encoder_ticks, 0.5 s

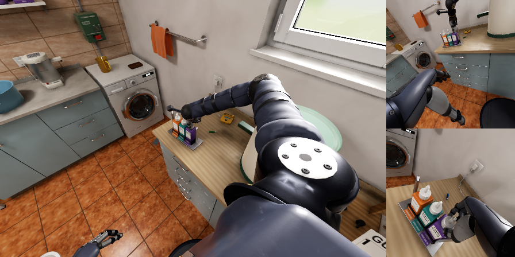R joints 77 60 -112 87 41 -62 116, 555 -467 153, 7 3 -100, 47 -88 0, 16, tips 14 24 125, 17 65 125, 7 44 69, -10 41 63, -21 40 56. L joints -21 14 -1 126 53 -79 -32, 303 120 146, -18 -29 -94, -66 74 -10, 96, tips 15 12 123, 21 -106 124, 4 -106 125, -13 -107 122, -28 -104 102. Torso joints 925. Base. Head -44 47. Camera 108 -56 776, 49 -47 -73, -69 -72 0
2926,2729,776,3038,2514,1340,3369,16,14,24,125,17,65,125,7,44,69,-10,41,63,-21,40,56,1813,2210,2040,3478,2652,1146,1679,96,15,12,123,21,-106,124,4,-106,125,-13,-107,122,-28,-104,102,925,0,0,2048,1548,2583

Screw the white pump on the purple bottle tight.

2926,2729,776,3038,2516,1340,3369,21,7,22,124,24,70,125,7,44,69,-10,41,62,-21,40,56,1813,2210,2040,3478,2652,1146,1679,96,15,12,123,21,-106,124,4,-106,125,-13,-107,122,-28,-104,102,925,0,0,2048,1549,2583
